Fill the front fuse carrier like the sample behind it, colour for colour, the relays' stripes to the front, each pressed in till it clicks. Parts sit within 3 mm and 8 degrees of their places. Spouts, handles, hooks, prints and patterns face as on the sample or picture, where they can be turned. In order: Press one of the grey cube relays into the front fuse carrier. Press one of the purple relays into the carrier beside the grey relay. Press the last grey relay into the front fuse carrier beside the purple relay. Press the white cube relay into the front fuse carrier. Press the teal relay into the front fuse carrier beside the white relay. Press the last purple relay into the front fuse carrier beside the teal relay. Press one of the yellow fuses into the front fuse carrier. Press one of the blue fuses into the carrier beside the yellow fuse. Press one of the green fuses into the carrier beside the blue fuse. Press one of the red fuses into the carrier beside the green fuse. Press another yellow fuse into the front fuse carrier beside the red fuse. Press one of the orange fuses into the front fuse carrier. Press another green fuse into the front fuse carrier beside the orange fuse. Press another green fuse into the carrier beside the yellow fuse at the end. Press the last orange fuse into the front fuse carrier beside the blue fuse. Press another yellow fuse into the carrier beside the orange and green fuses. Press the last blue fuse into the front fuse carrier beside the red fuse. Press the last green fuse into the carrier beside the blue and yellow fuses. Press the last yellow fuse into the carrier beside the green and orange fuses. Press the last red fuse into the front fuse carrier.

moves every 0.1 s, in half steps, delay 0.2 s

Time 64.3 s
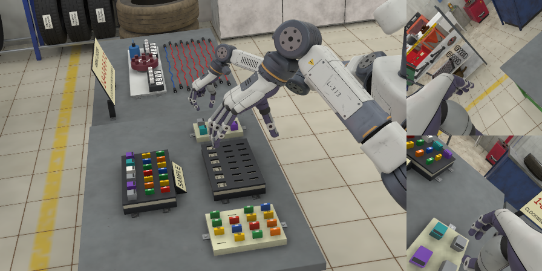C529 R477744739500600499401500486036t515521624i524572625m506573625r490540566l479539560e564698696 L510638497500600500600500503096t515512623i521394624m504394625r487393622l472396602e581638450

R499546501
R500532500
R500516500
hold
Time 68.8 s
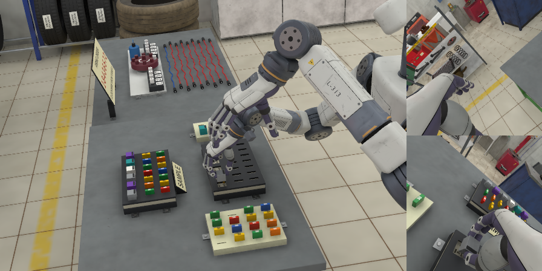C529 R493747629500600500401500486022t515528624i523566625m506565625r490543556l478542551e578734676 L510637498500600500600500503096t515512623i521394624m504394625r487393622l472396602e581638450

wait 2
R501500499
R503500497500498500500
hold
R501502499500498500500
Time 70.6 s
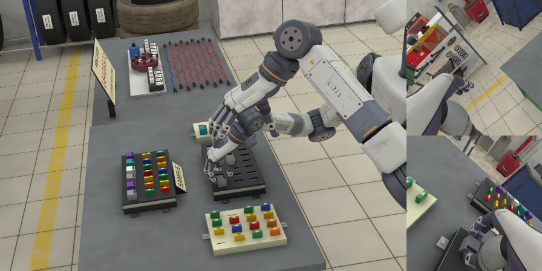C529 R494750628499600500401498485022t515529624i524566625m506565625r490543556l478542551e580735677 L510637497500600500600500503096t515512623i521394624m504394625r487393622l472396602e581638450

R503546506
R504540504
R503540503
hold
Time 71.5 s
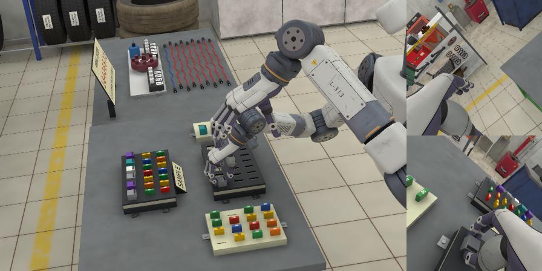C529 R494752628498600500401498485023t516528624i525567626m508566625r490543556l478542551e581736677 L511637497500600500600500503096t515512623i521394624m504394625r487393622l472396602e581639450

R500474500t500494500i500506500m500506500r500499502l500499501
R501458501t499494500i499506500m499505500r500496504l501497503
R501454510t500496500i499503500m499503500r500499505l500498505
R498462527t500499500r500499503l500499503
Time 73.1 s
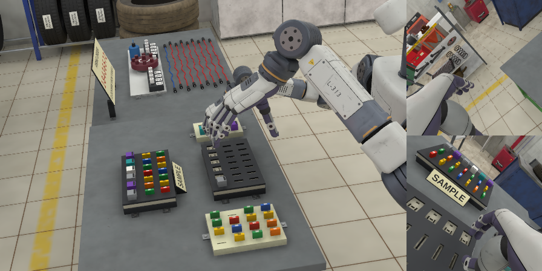C529 R493743699500600499401500485037t515521624i524573626m507573625r490540566l478539560e595717702 L510637498500600500600500503096t515512623i521394624m504394625r487393622l472396602e581638450

R498500629
R500502613
R500510579
R500522542
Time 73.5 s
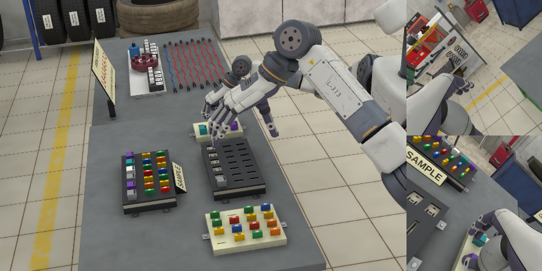C529 R493743721500600499401500486037t515521624i524573626m507573625r490540566l478539560e593711705 L510637498500600500600500503096t515512623i521394624m504394625r487393622l472396602e581638450

R499540516
R501552504
R500550500
R500536500
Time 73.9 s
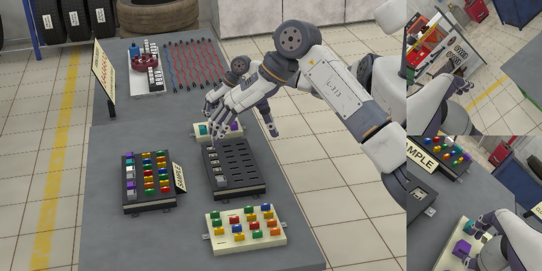C529 R493751726500600499401500486037t515521624i524573626m507573625r490540566l478539560e591712704 L510637497500600500600500503096t515512623i521394624m504394625r487393622l472396602e581638450

R500518500
R501508499
hold
hold
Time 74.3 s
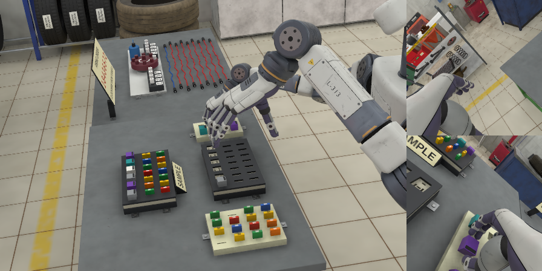C529 R493754727500600500401500486037t515521624i524573626m507573625r490540566l478539560e592714703 L510637498500600500600500503096t515512623i521394624m504394625r487393622l472396602e581638450

hold
Rt500504501i500494500m499495500
hold
Rt500504500i500494500m500495500
Rt500506500i500494500m500495500
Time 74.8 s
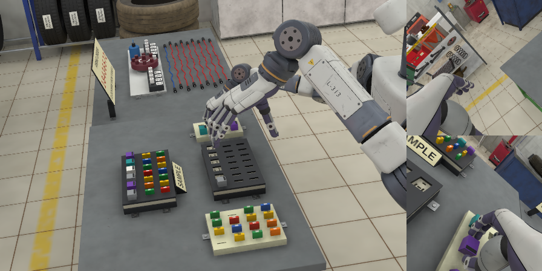C529 R493754727500600500401500486030t515524625i524568626m506569625r490540566l478539560e592714702 L510637498500600500600500503096t515512623i521394624m504394625r487393622l472396602e581638450

Rt500506500i500494500m500495500
Rt500501499i500498499m500499499
Rt501509497i499495498m500496498r500500499l501500499
Rt501518495i498491497m500493497r500500497l501500497
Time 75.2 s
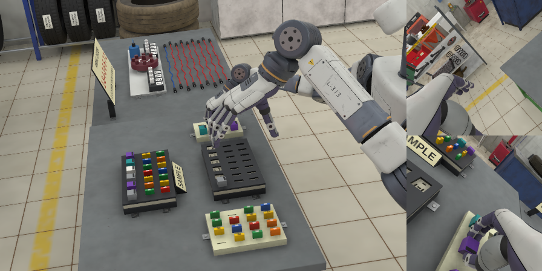C529 R493754726500600500401500486025t515525625i524565626m506566625r490540566l478539560e592714702 L510637498500600500600500503096t515512623i521394624m504394625r487393622l472396602e581638450

Rt502522493i498489496m500490496
Rr500500497l501500497
R500488500t502521493i498488496m499490496r500500497l501501497
R500468500r500500497
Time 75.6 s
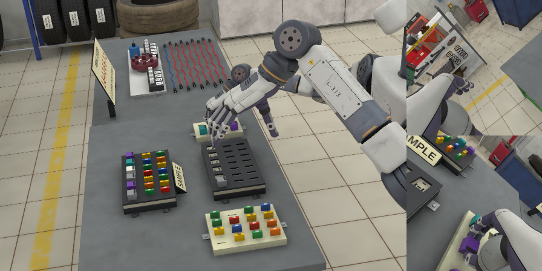C529 R493754727500600500401500486023t515528624i524565625m507566625r490540563l479539557e592714702 L510637498500600500600500503096t515512623i521394624m504394625r487393622l472396602e581638450

R499446499t502521494i499488497r500500497l500500498
R499430490r500500497l500500498
R499432470
R499448436
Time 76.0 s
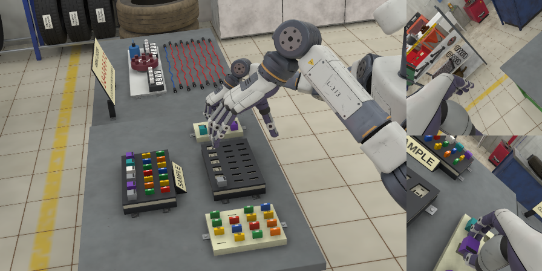C529 R493744725500600500401500486023t515527624i524565625m506566625r491540558l479540553e592711704 L510637498500600500600500503096t515512623i521394624m504394625r487393622l472396602e581638450

R499472405r499501499l500501499
R499488380
R499498366
R499500360r500501499l500501499e496534479
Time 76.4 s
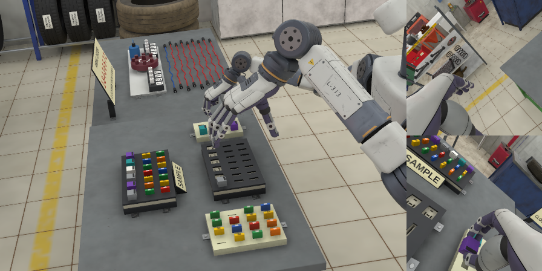C529 R493738709500600500401500486023t515527624i524565625m506566625r490541557l479541552e594712705 L510637498500600500600500503096t515512623i521394624m504394625r487393622l472396602e581638450

R499500360e485536473
R498500361
R498500361r500502499
R498500361
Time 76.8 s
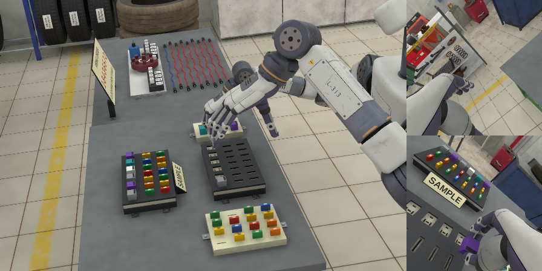C529 R492738682500600500401500486023t515527624i524565625m506566625r490541557l478541551e592718700 L510637498500600500600500503096t515512623i521394624m504394625r487393622l472396602e581638450

R499500363
R498500364
R498502378
R499506402
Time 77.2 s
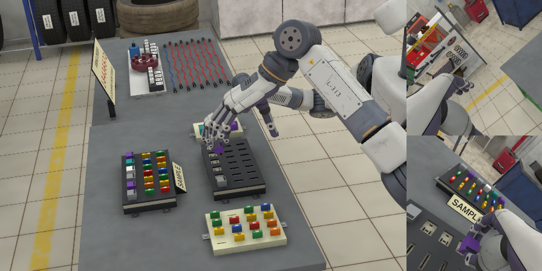C529 R492738652500600500401500486023t515527624i524565625m506566625r490543556l478542551e584724691 L510637498500600500600500503096t515512623i521394624m504394625r487393622l472396602e581638450

R499520436
R500534469
R500540492
R501538499
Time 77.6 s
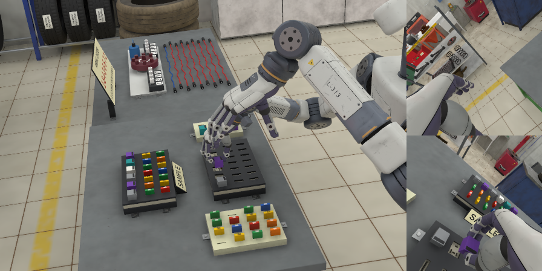C529 R492743640500600500401500486023t515527624i524565625m506566625r490543556l478542551e579729684 L510637497500600500600500503096t515512623i521394624m504394625r487393622l472396602e581638450

R500526500
hold
hold
hold
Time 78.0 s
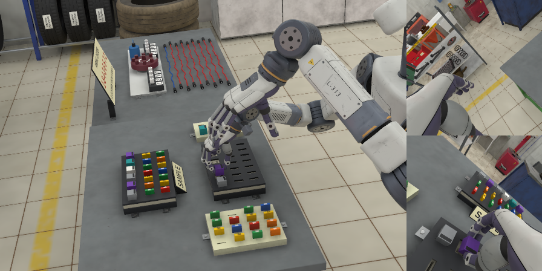C529 R492747640500600500401500486023t515527624i524565625m506566625r490543556l478542551e581730684 L510637498500600500600500503096t515512623i521394624m504394625r487393622l472396602e581639450

hold
R500500500499504499500
R499500499499506499500
R499504499
R500508500
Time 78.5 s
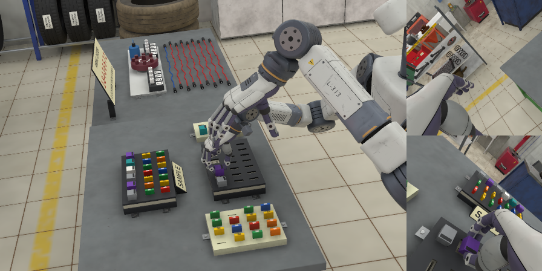C529 R492747640500600499401500488023t515527624i524565625m506566625r490543556l478542551e581731684 L510637498500600500600500503096t515512623i521394624m504394625r487393622l472396602e581639450

R500510500
R500510500
hold
hold
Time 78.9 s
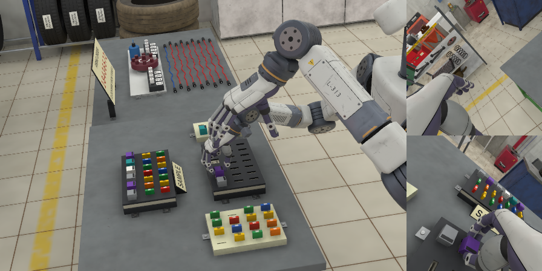C529 R492749640500600499401500488022t515527624i524565625m506565625r490543556l478542551e582731683 L510637498500600500600500503096t515512623i521394624m504394625r487393622l472396602e581639450

hold
R500514503t504531488i497483494m500486495
R501524501t504535485i497481493m499484493
R503532503
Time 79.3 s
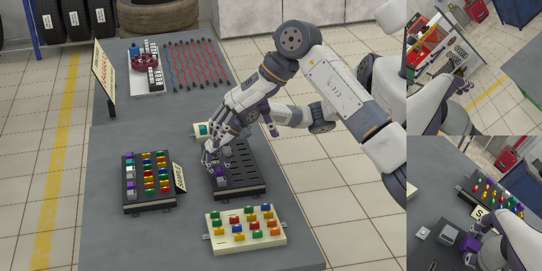C529 R492749640500600499401500488022t515528624i524564625m507565625r490543556l478542551e582731683 L510637497500600500600500503096t515512623i521394624m504394625r487393622l472396602e581639450

R503536503500500497500m499484493
R503542503i497480493
R503548503i497481493m500483493
R503542503
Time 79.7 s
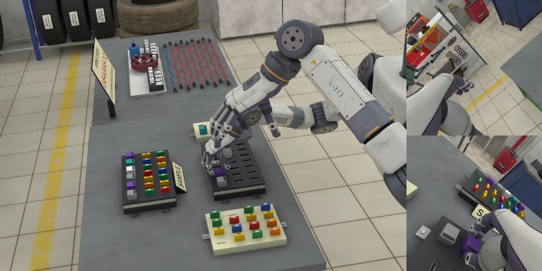C529 R492751640499600499401499488021t515528624i525564625m506565624r490543556l478542551e583732683 L511637497500600500600500503096t515512623i521394624m504394625r487393622l472396602e581639450

hold
R503542503
hold
hold
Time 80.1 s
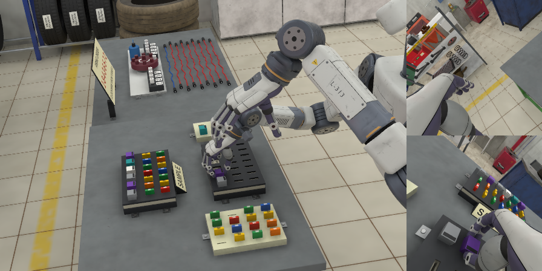C529 R492752640498600499401498489021t515528624i525564625m507565624r490543556l478542551e584732683 L511637497500600500600500503096t515512623i521394624m504394625r487393622l472396602e581639450

R503530503t502519494i498491497m499492497
R501518501t500501500i500500501m500499500
R499508501t500498500i500502500m500502500
R499496501t500496500i500503500m500503500
R500474500t500494500i500507500m500506500r500499502l500499501
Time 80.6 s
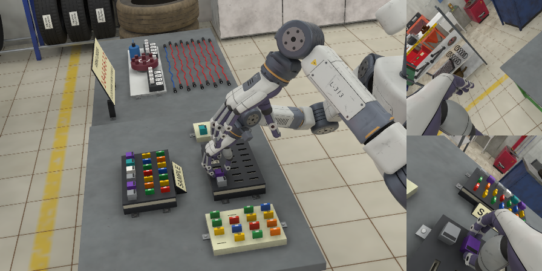C529 R492752640500600499401500488024t515527624i525566626m507566624r490543556l478542551e583732683 L510637497500600500600500503096t515512623i521394624m504394625r487393622l472396602e581639450

R501458501r500497503l501497503
R501456504i499504500m500503501r500498506l500498505
R499462516t500500501i499501500r500499504l500499503
R498478544l500500502
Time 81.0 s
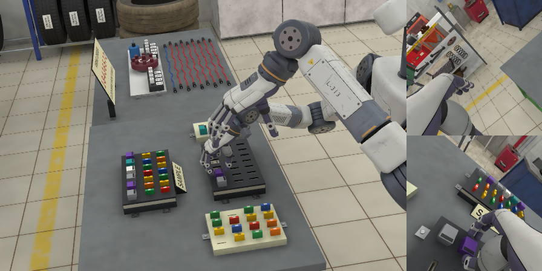C529 R492747640501600499401501488036t515521624i525572626m507572624r490541558l479539553e581730684 L510637498500600500600500503096t515512623i521394624m504394625r487393622l472396602e581638450

R498490578t500501500m499500500r500500502l501500502
R501498609
R501500629r500500502
R499500636501498501500r500500502l500500502
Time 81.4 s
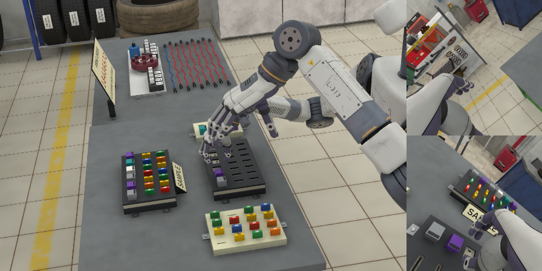C529 R492743654501600499401501488036t515521624i524573626m506572625r490540563l479539557e584726690 L510637497500600500600500503096t515512623i521394624m504394625r487393622l472396602e581639450

R497502639r500500502e539468540
R498500637r500500502l500500502
R498500637
R498500637
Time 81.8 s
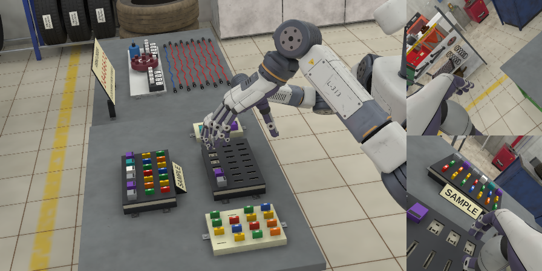C529 R491743681501600499401501487036t515521624i524573626m506572625r490540565l479539559e592719699 L510637498500600500600500503096t515512623i521394624m504394625r487393622l472396602e581638450

R499502639
R499500639501498501500
R498500637
R498500634
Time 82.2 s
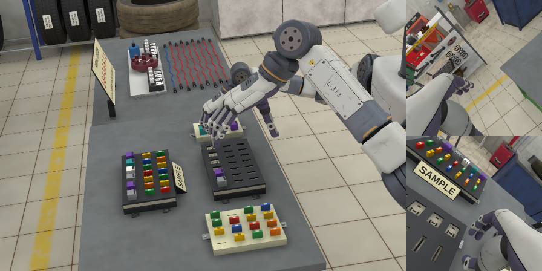C529 R491743705501600499401501487036t515521624i524573626m506572625r490540566l479539560e593713704 L510637498500600500600500503096t515512623i521394624m504394625r487393622l472396602e581638450

R500500630
R500500613
R500502593
R500514557
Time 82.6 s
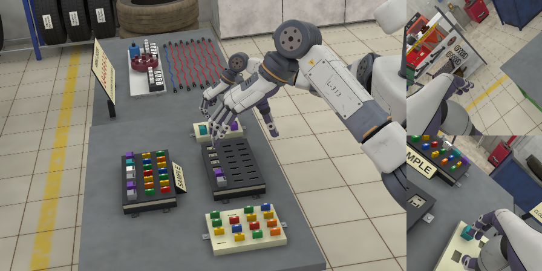C529 R491743731500600499401500486036t515521624i524573626m506572625r490540566l479539560e587707705 L510637498500600500600500503096t515512623i521394624m504394625r487393622l472396602e581638450

R500524528
R500540508
R500550503
R500548497
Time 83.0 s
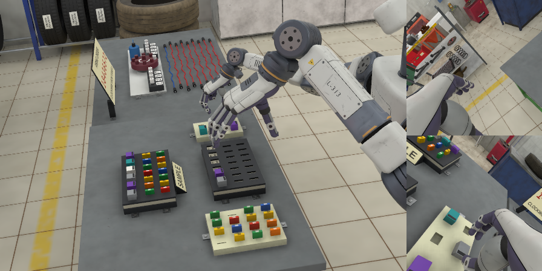C529 R491747741500600500401500486036t515521624i524573626m506572625r490540566l479539560e582705704 L510637498500600500600500503096t515512623i521394624m504394625r487393622l472396602e581638450

R499536499
R500518500
hold
hold
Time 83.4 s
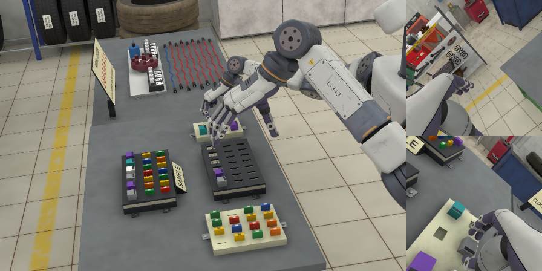C529 R491754741500600500401500486036t515521624i524573626m506572625r490540566l479539560e581708702 L510637498500600500600500503096t515512623i521394624m504394625r487393622l472396602e581638450

R500500500500498500500
R500500500
hold
hold
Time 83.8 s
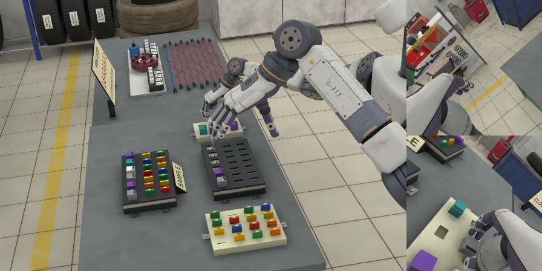C529 R491754741500600500401500485036t515521624i524573626m506572625r490540566l479539560e581707702 L510637498500600500600500503096t515512623i521394624m504394625r487393622l472396602e581638450

Rt500504500i500494500m500495500
hold
Rt500504500i500494500m500495500
Rt500504500i500494500m500495500
Ri500494500m500495500
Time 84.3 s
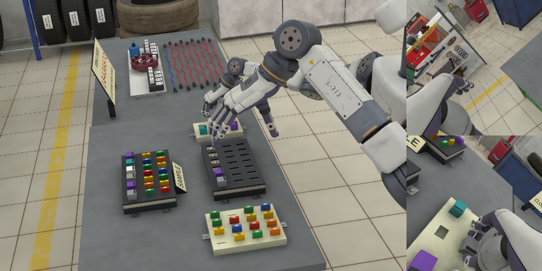C529 R491754741500600500401500485027t515525624i524567626m506567625r490540566l479539560e581707702 L510637498500600500600500503096t515512623i521394624m504394625r487393622l472396602e581638450

Ri500497499m500499499
Rt501511497i499495498m500496498r500500498l500500498
Rt501520494i498491496m500493496r500500497l501500497
R500490500t502521494i498490497m500491497
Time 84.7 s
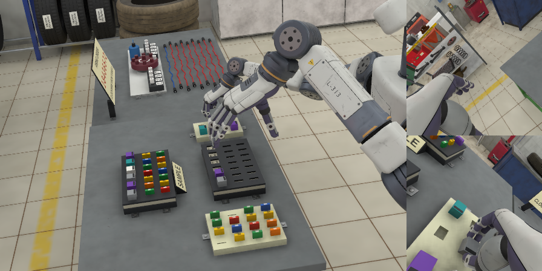C529 R491754741500600500401500485024t515526624i524565626m506565625r490540565l478539559e581707702 L510637497500600500600500503096t515512623i521394624m504394625r487393622l472396602e581638450

R500468500t502521494i498488497m500490497r500500497l501501497
R500444497t502520494r500500497
R500428489l500500498
R500432466m499490496r500500497l500500498
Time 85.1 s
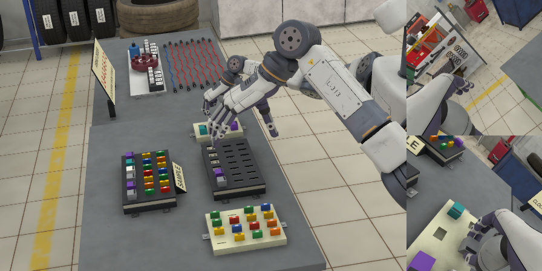C529 R491749741500600500401500485023t515527624i523565626m507565625r490540561l479540555e582706703 L510637498500600500600500503096t515512623i521394624m504394625r487393622l472396602e581638450

R500450432
R500474401r500501497l500501498
R500490376
R499498360
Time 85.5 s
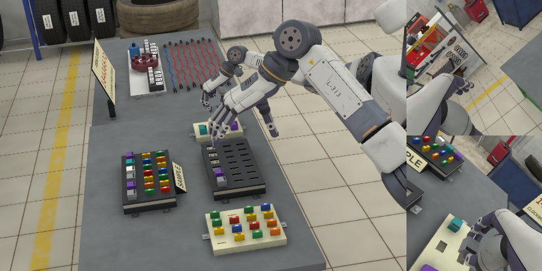C529 R491738727500600501401500486023t515527624i523565626m506565625r491541558l479540553e588707705 L510637498500600500600500503096t515512623i521394624m504394625r487393622l472396602e581638450

R499500357r499501499l500501499
R499500357
R499500357
R499500357r500501499l500501499
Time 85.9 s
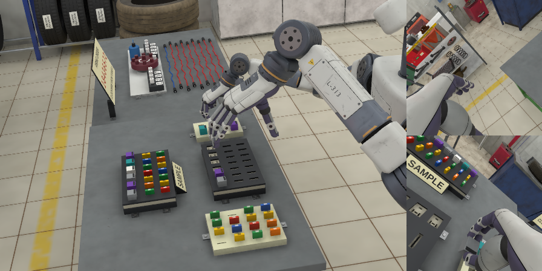C529 R491738702500600501401500486023t515527624i523565626m506565625r490542557l478541552e593712704 L510637498500600500600500503096t515512623i521394624m504394625r487393622l472396602e581638450

R498500359
R498500359
R498500361
R499502374499502501500
